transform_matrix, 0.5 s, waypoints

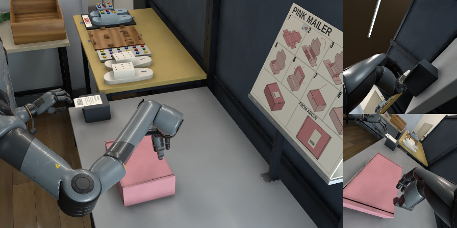R 554 -108 165, 1 0 -100, 15 99 0, 26, tips 17 26 123, 25 68 125, 6 68 125, -14 68 121. L 303 426 80, 78 40 -49, -53 0 -85, 26, tips 16 -25 123, 25 -68 124, 6 -68 124, -14 -68 121. Base. Camera 227 -1181 1053, 27 79 -55, 95 -32 1
right matrix: -0.988 0.155 0.010 0.554 0.155 0.988 -0.004 -0.108 -0.011 -0.003 -1.000 0.165; gripper: 0.026; thumb: 0.017 0.026 0.123; index: 0.025 0.068 0.125; middle: 0.006 0.068 0.125; ring: -0.014 0.068 0.121
left matrix: 0.334 -0.533 0.777 0.303 -0.918 0.002 0.396 0.426 -0.213 -0.846 -0.489 0.080; gripper: 0.026; thumb: 0.016 -0.025 0.123; index: 0.025 -0.068 0.124; middle: 0.006 -0.068 0.124; ring: -0.014 -0.068 0.121
base: 0.000 0.000 0.000

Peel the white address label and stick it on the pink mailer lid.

right matrix: -0.988 0.155 0.010 0.554 0.155 0.988 -0.004 -0.108 -0.010 -0.003 -1.000 0.165; thumb: 0.018 0.025 0.123
left matrix: 0.334 -0.535 0.776 0.343 -0.918 0.001 0.396 0.426 -0.213 -0.845 -0.491 0.079; thumb: 0.017 -0.025 0.123; index: 0.026 -0.068 0.125; middle: 0.006 -0.067 0.124; ring: -0.015 -0.068 0.121
